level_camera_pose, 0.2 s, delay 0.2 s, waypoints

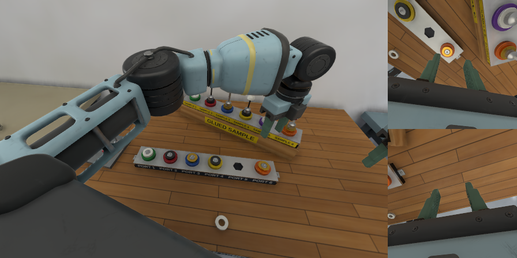R 475 341 217, 1 100 -1, 98 -1 -20, 51. L 234 336 329, 1 100 -1, 91 0 42, 47. Base. Head 24 45. Camera 520, 0 71 71, 100 0 0
R619585304501600499598499480051 L558584332501600499591500542047 B500500500 E500500

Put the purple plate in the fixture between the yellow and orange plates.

L545586331501600499591500542043 E499500
